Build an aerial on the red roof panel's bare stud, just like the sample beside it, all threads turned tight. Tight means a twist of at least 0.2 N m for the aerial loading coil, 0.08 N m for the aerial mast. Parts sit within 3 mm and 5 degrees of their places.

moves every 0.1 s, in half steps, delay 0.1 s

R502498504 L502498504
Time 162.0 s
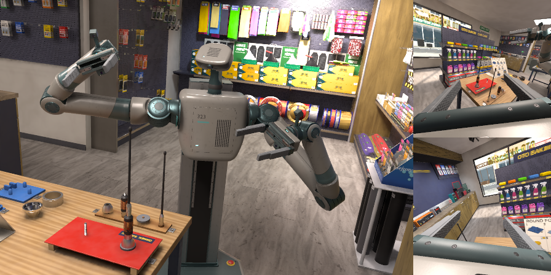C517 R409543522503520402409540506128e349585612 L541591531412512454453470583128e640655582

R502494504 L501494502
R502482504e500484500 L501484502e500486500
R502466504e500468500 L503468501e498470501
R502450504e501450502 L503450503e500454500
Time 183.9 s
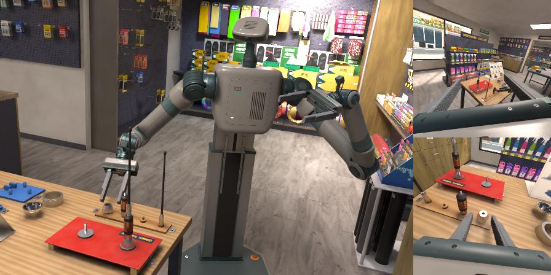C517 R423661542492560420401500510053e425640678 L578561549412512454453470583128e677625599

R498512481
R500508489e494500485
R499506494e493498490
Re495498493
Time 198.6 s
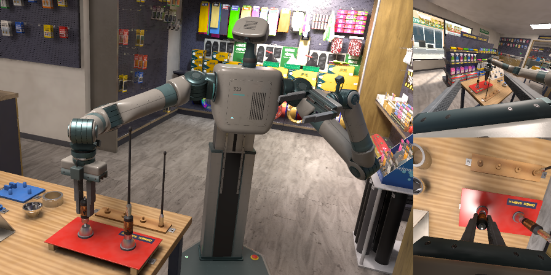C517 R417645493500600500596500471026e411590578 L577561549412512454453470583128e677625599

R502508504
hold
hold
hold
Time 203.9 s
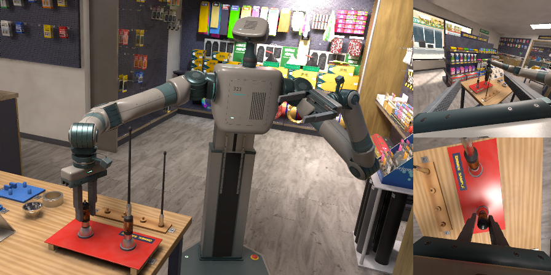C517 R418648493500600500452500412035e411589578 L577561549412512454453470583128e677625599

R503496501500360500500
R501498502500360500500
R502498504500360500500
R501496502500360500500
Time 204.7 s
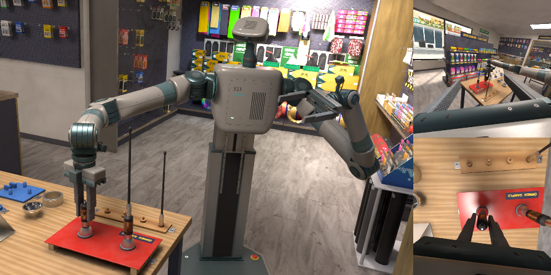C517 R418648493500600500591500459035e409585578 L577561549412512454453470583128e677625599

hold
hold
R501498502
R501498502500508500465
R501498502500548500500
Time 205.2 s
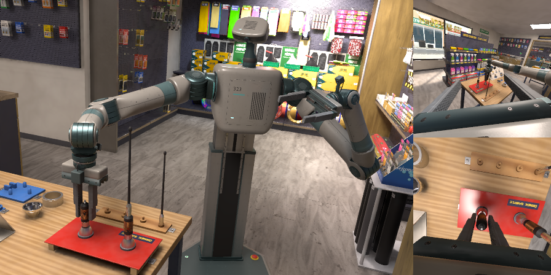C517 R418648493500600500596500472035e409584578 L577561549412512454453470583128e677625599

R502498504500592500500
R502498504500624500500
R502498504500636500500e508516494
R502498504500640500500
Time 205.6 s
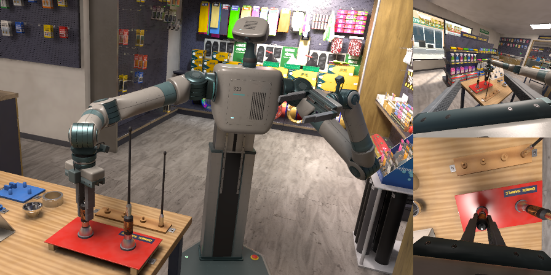C517 R418648493500600500576500435026e409585578 L577561549412512454453470583128e677625599

R502498504500642500500
R502498504500642500500
R500498504500640500500
R501498506500640500500
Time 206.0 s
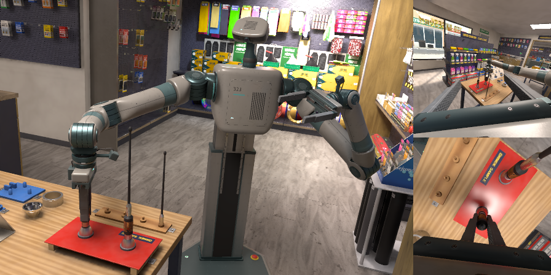C517 R418648493500600500502500400026e410587578 L577561549412512454453470583128e677625599

R501498506500640500500
R501498506500642500500
R501498506500640500500
R501498508500640500500e512520493
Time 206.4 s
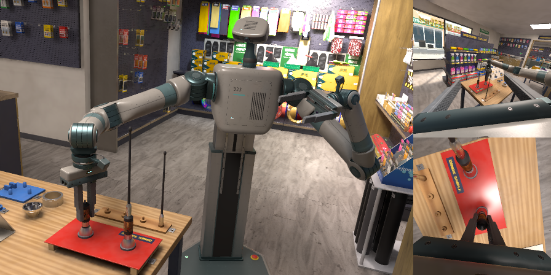C517 R418648492500600500427500431026e411589578 L577561548412512454453470583128e677625599

R501498508500640500500
R501498508502642499500
R503498507500642500500
R504498509500640500500
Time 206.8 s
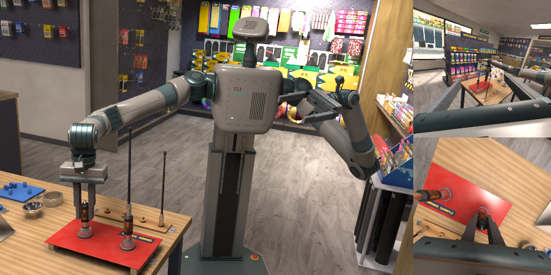C517 R417648492500600500400500508026e412592578 L577561548412512454453470583128e677625599

R504498509502640499500
R504498509500640500500
R506498508502640499500
R506498508500640500500e518526492
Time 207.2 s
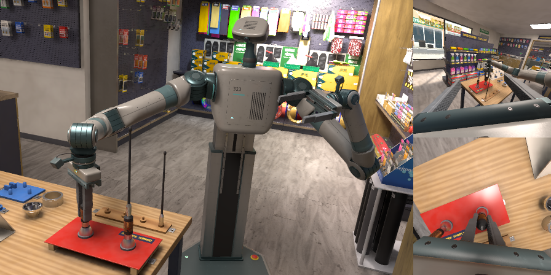C517 R417648493500600500439500579026e413594578 L577561549412512454453470583128e677625599

R505498507500640500500
R505498507500640500500
R505498507500640500500
R507498506500640500500
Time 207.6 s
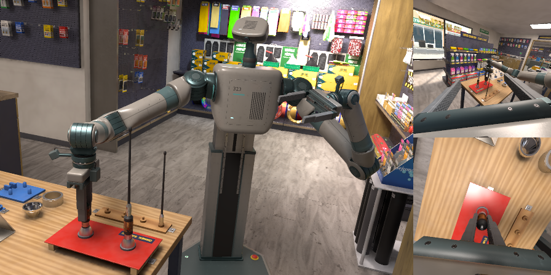C517 R417648493500600500518500598026e415598577 L577561549412512454453470583128e677625599

R506498504500626500500
R506498504499548498500
R506498504500458500510
R506498504500390500509
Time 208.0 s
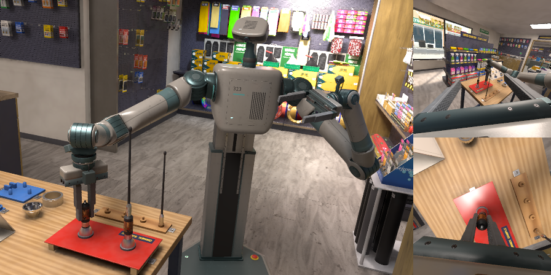C517 R417648493500600500577500563026e417601576 L577561549412512454453470583128e677625599

R503496503500364500500
R499496503499360498500
R501498502499360498500
R501496502499360498500
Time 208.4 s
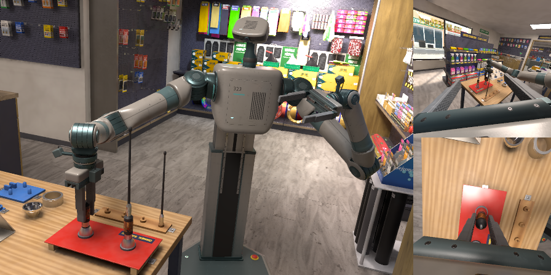C517 R418648493500600500518500598035e415597577 L577561549412512454453470583128e677625599

R501496502500360500500
R503496501500360500500
R503496503500360500500
R502498504499360498500
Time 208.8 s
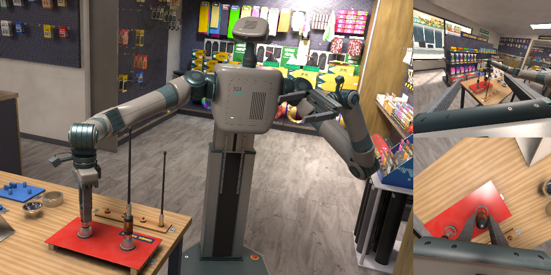C517 R418648493500600500439499579035e413594577 L577561549412512454453470583128e677625599

R501496502499360498500
R501496502499360498500
R501496502499360498500
R501496502498358501500
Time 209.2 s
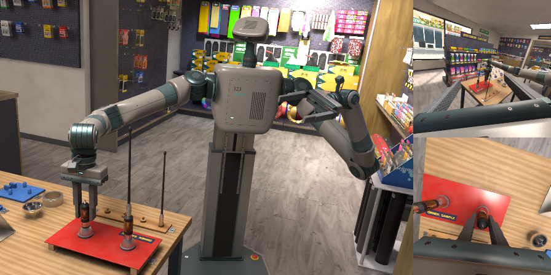C517 R418648493500600501400500508035e412591578 L577561549412512454453470583128e677625599

R502496504500358500500
R502498504500360500500
R503498503500360500500
R503498501499360498500
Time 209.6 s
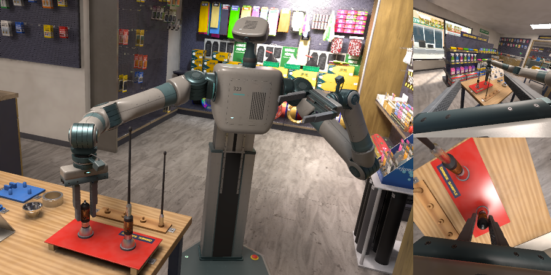C517 R418648493500600500428500431035e410588578 L577561549412512454453470583128e677625599

R502496504500360500500
R501496502500360500500e503498497
R501496502500360500500
R501498502500360500500
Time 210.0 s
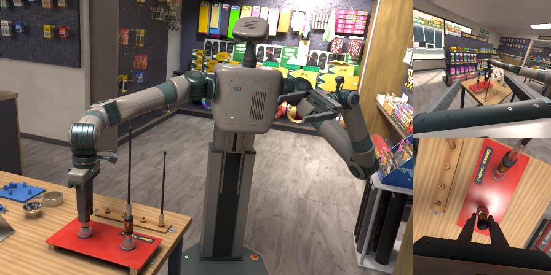C517 R418648493500600500502500400035e410586578 L577561549412512454453470583128e677625599

R501496502500360500500
R502496504500360500500
R502496504500366500500
R503498503500406500500
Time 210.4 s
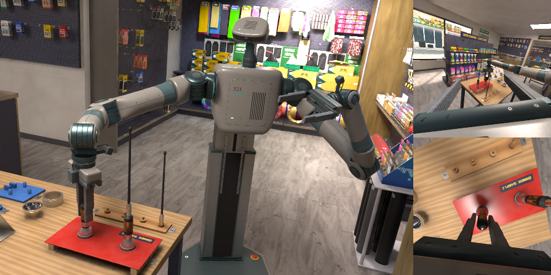C517 R418648493500600500576500435035e409585578 L577561549412512454453470583128e677625599

R503496501500450500500
hold
hold
hold
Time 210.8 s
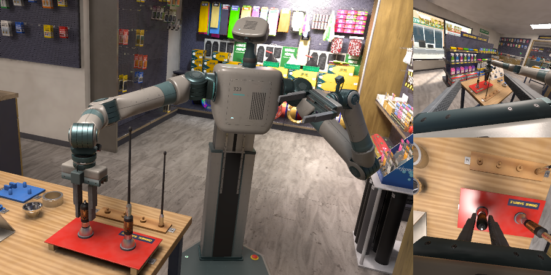C517 R418648493500600500596500471035e409584578 L577561549412512454453470583128e677625599

R502498504500548500465
R502498504500594500500
R502498504500630500500
R502498504500638500500
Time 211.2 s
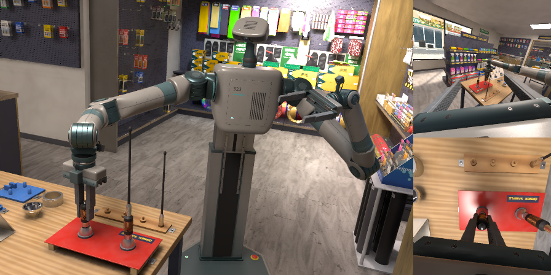C517 R418648493500600500587500451026e409585578 L577561549412512454453470583128e677625599

R502498504500640500500
R502498504500640500500
R502498504500640500500
R500498504500640500500
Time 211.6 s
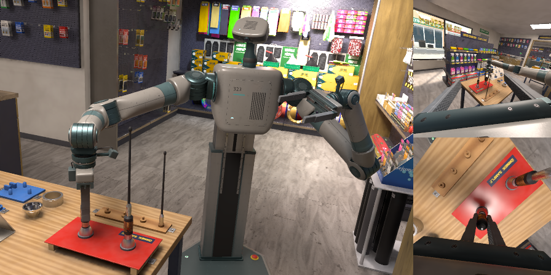C517 R418648493500600500523500403026e410586578 L577561549412512454453470583128e677625599

R501498506500640500500
R501498506500642500500
R501498506500642500500e510520493
R501498506502642499500
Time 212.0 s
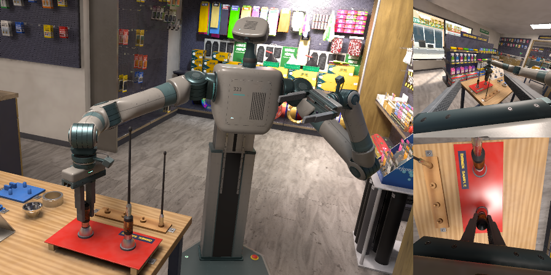C517 R418648493500600500443500418026e410588578 L577561548412512454453470583128e677625599

R501498508502640499500
R501498508502640499500
R503498507502640499500
R503498507502640499500
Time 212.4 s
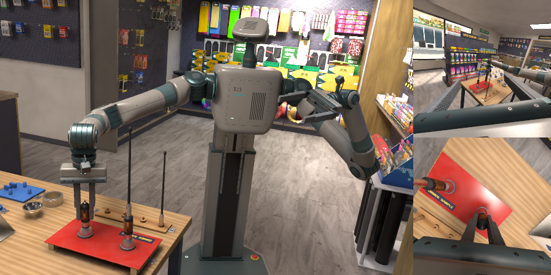C517 R418648492500600500401500487026e411590578 L577561549412512454453470583128e677625599

R504498509502640499500
R504498509502640499500
R504498509500640500500
R506498508500640500500e516524493
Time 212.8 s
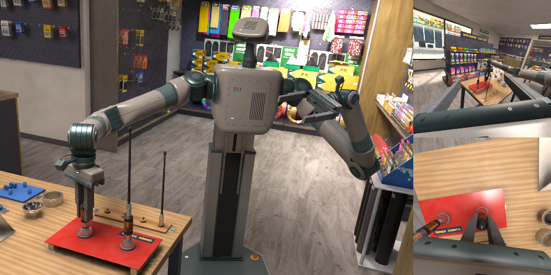C517 R417648492500600500424500565026e412593578 L577561549412512454453470583128e677625599

R506498508500642500500
R505498507500642500500
R505498507500640500500
R505498507500640500500
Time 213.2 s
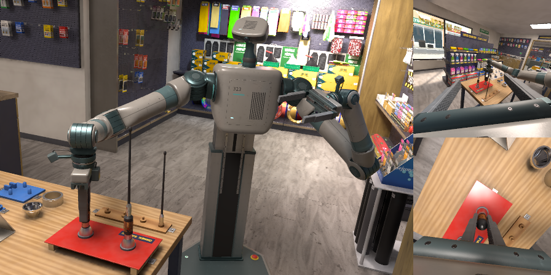C517 R417648493500600500498500600026e414596577 L577561549412512454453470583128e677625599

R505498507500640500500
R506498504500626500500
R506498504500548500500
R506498504500458500510
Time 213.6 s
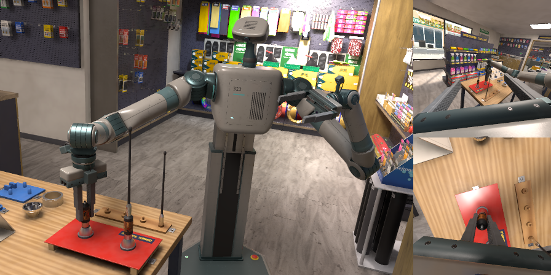C517 R417649493500600500572500570026e416599577 L577561549412512454453470583128e677625599

R504498505500390500509
R503498503500364500500
R501496502499360498500
R501496502499360498500e495486498
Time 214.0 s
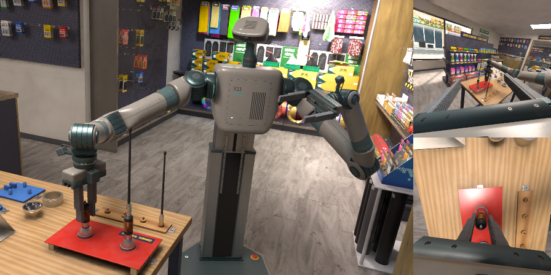C517 R418649493500600500538500592035e415597577 L577561549412512454453470583128e677625599

R501498502499360498500
R503498501498358501500
R501496502498358501500
R502496504498360501500
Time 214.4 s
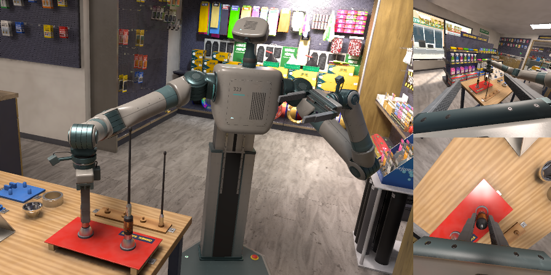C517 R418649493500600500457500590035e413595577 L577561549412512454453470583128e677625599

R502496504499360498500
R503496503500360500500
R501496502500360500500
R501498502500360500500
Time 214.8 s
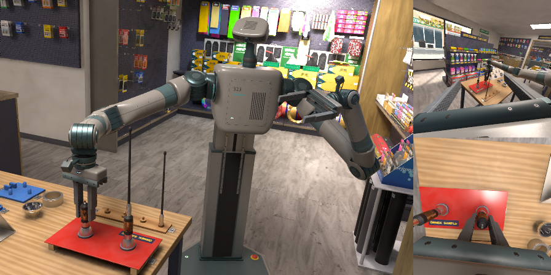C517 R418649493500600500404500528035e412591578 L577561549412512454453470583128e677625599

R501496502500360500500
R502496504500360500500
R501496502500360500500
R503496501499360498500
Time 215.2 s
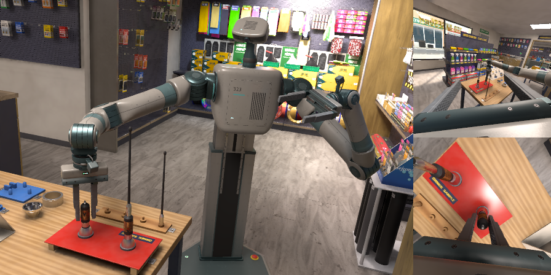C517 R418649493500600500415500448035e410589578 L577561549412512454453470583128e677625599

R503498501500360500500
R502498504500360500500
R502498504500358500500
R502496504500360500500
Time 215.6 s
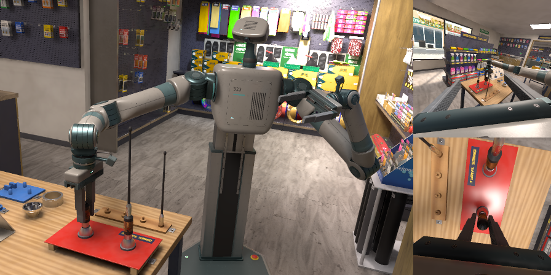C517 R418649493500600500481500402035e410587578 L577561549412512454453470583128e677625599

R501496502500360500500
R501496502500360500500
R503496501500360500500
R503496503500366500500
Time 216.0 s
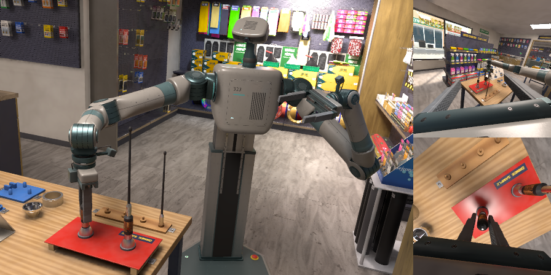C517 R418649493500600500561500420035e409585578 L577561549412512454453470583128e677625599

R502498504500406500500
R502498504500450500500
hold
hold
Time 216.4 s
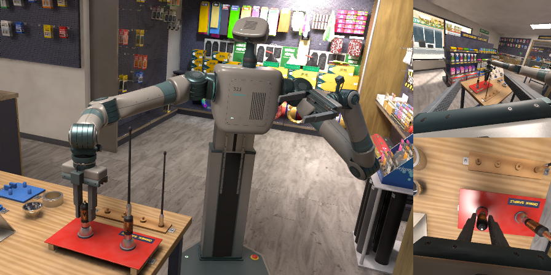C517 R418649493500600500595500470035e409584578 L577561549412512454453470583128e677625599

hold
R503496501500548500465
R503496501500594500500e510514493
R501496502500630500500
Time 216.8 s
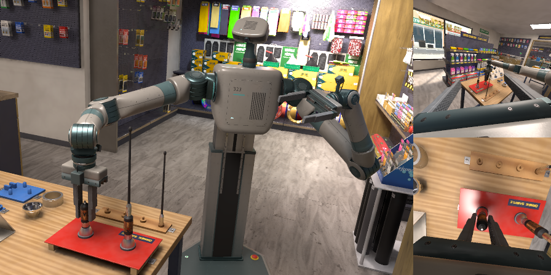C517 R418649493500600500594500467026e409584578 L577561549412512454453470583128e677625599

R501496502500638500500
R501496502500640500500
R500496504500640500500
R500496504500640500500
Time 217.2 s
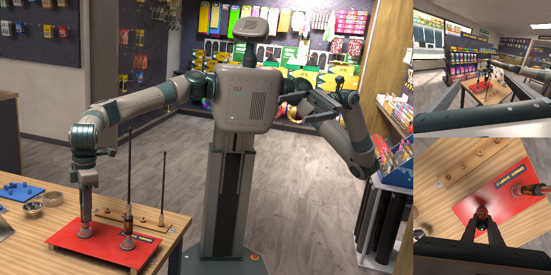C517 R418649493500600500543500410026e410586578 L577561549412512454453470583128e677625599

R500496504500640500500
R500496504500642500500
R501496506500642500500
R501496506500642500500
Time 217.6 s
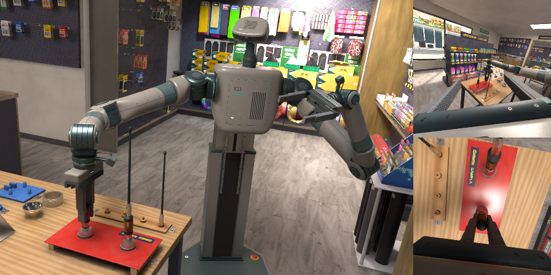C517 R418649493500600500462500408026e410588578 L577561548412512454453470583128e677625599

R501496508500640500500
R501498508500640500500
R501498508500640500500
R502498510500640500500e511522495
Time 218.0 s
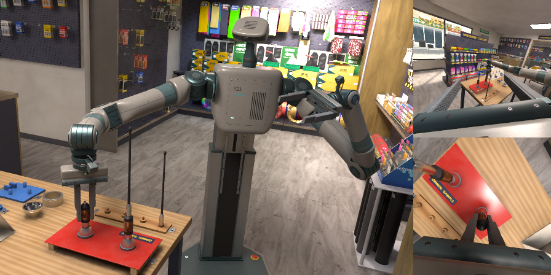C517 R418649492500600500406500467026e411589578 L577561548412512454453470583128e677625599

R502498510500640500500
R504498509500640500500
R504498509500640500500
R506498508500640500500
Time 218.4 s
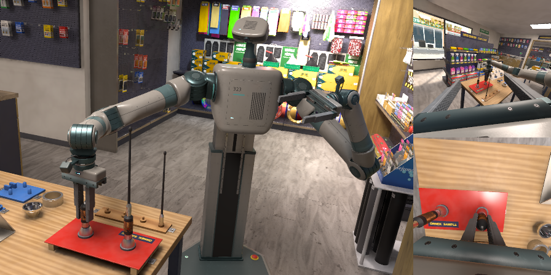C517 R417649492500600500412500548026e412592578 L577561548412512454453470583128e677625599

R506498508500640500500
R506498508500642500500
R506498508500640500500
R506498508500640500500
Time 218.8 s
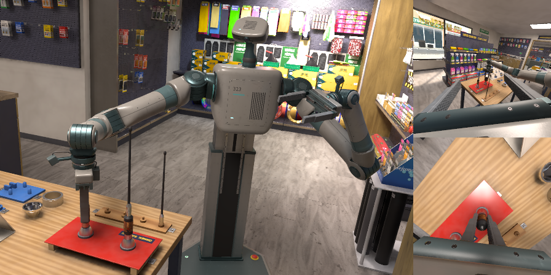C517 R417649493500600500477500597026e413595577 L577561549412512454453470583128e677625599

R507498506500640500500
R507498506500640500500e520526491
R506498504500626500500e522526490
R506498504500550500500
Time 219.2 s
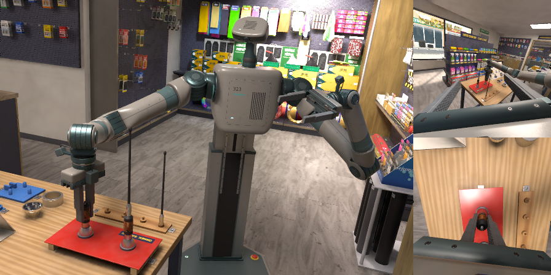C517 R417649493500600500557500582026e415598577 L577561549412512454453470583128e677625599

R506498504500464500510
R506498504500398500509
R503496503500374500500
R501496502500368500500
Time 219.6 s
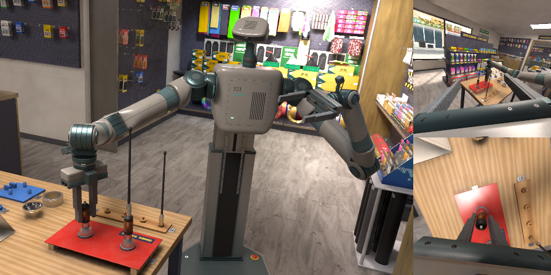C517 R418649493500600500559500581035e416599577 L577561549412512454453470583128e677625599

R501496502499368498500
R501496502499370498500
R501498502499370498500
R501496502498370501500
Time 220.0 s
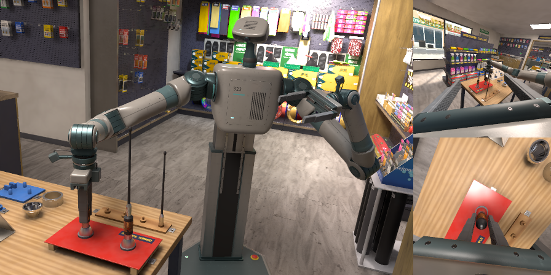C517 R418649493500600500484500599035e414595577 L577561549412512454453470583128e677625599

R501496502498368501500
R503496503500368500500
R503496503500368500500
R502498504499370498500
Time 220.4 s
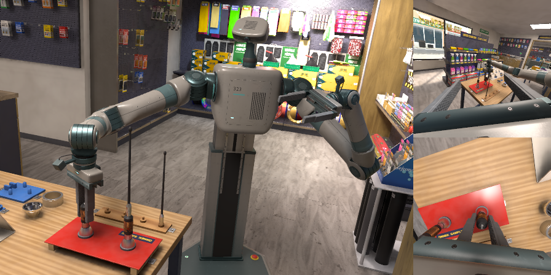C517 R418649493500600500419500559035e412592578 L577561549412512454453470583128e677625599

R501498502499370498500
R501496502500370500500
R501496502500368500500e504496494
R502496504500368500500
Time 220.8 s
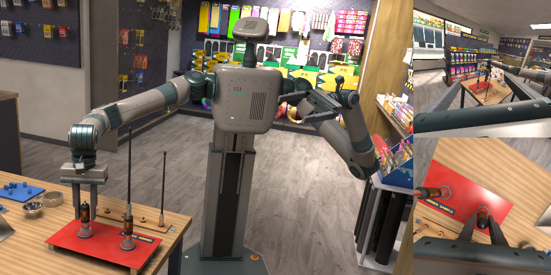C517 R418649493500600500401500485035e411590578 L577561549412512454453470583128e677625599

R502498504500368500500
R503498501500370500500
R503496501499370498500
R503496501499368498500
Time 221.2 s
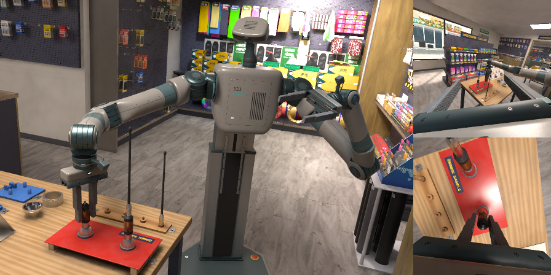C517 R418649493500600500440500420035e410588578 L577561549412512454453470583128e677625599

R502496504500368500500
R502498504500368500500
R502496504500370500500
R501496502500370500500
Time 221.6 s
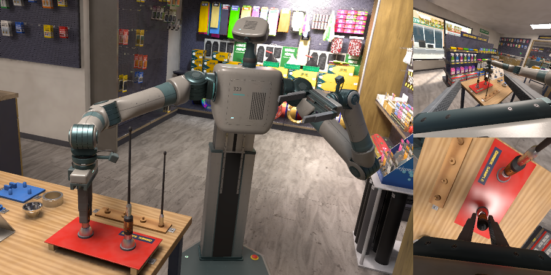C517 R418649493500600500515500401035e410587578 L577561549412512454453470583128e677625599

R501496502500370500500
R501498502500368500500
R501496502500376500500
R502498504500412500500
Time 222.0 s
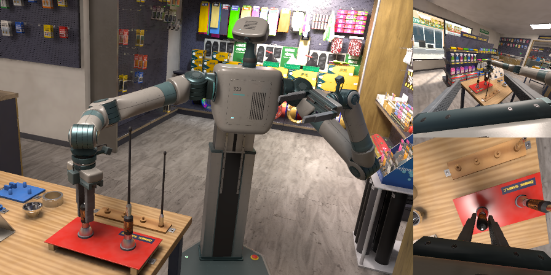C517 R418649493500600500580500440035e409585578 L577561549412512454453470583128e677625599

R502496504500454500500
hold
hold
R503498501
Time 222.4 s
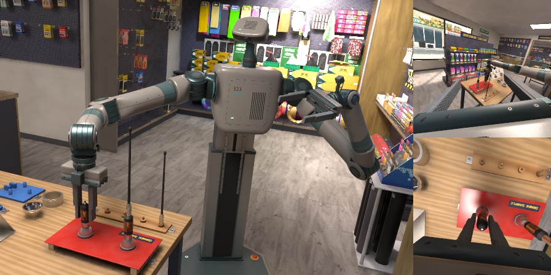C517 R418649493500600500597500475035e409584578 L577561549412512454453470583128e677625599

R503498501500508500465
R503498501498546501500
R502496504498588501500
R502496504500622500500
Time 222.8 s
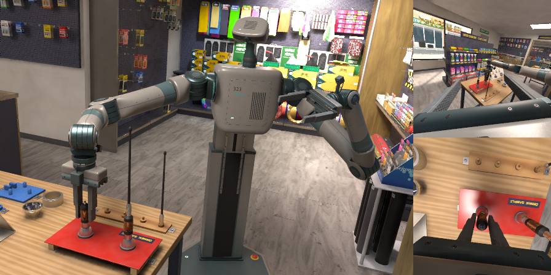C517 R418649493500600500592500462035e409584578 L577561549412512454453470583128e677625599

R502496504500632500500
R501498502500636500500
R501498502500636500500
R500498504500638500500
